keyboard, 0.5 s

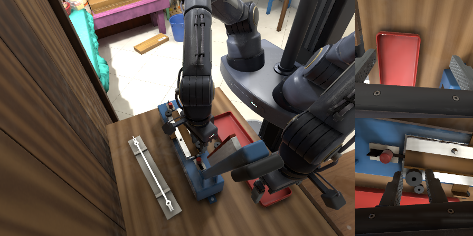R 12 560 362, 1 100 0, -56 0 83, 33. L 194 541 206, 0 100 0, -94 0 -35, 110. Base. Camera 666, -8 76 64, 99 10 0

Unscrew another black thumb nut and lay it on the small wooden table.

R> e56
